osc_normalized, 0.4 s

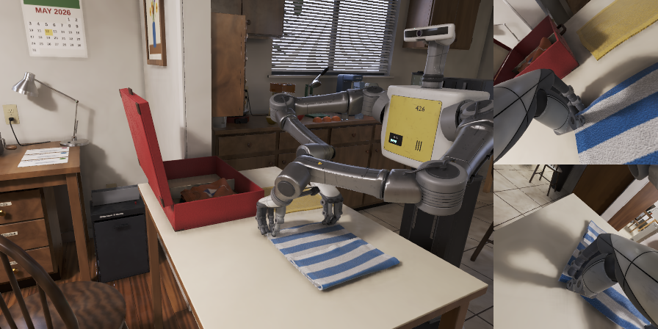R 466 43 17, 0 3 -100, -11 99 3, 6, tips 16 38 135, 24 60 135, 6 60 135, -11 55 132. L 688 47 17, 1 1 -100, -10 99 1, 7, tips 17 -38 134, 25 -61 136, 6 -62 135, -11 -58 132. Base. Camera 1116 864 522, -36 -88 -30, -93 37 3

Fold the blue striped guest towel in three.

[-0.001, 0.009, 0.004, -0.003, -0.005, 0.000, 1.00, 0.002, 0.024, -0.006, -0.001, -0.014, -0.003, 0.000, -0.024, 0.003, 0.000, 0.007, 0.000, -0.002, 0.004, 0.001, 0.000, 0.000, 0.000, 1.00, 0.010, -0.039, 0.001, -0.002, 0.029, -0.002, 0.000, 0.038, 0.004, 0.000, 0.020, 0.001, 0.000, 0.000, 0.000]
